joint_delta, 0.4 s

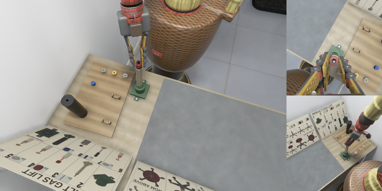R joints 6 -9 32 133 40 19 -92, 375 23 249, 17 19 -97, 75 -66 0, 21. Torso joints 288. Camera 653 258 752, -32 -25 -92, -59 81 -1

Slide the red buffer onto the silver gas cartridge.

R499498527488526489473479
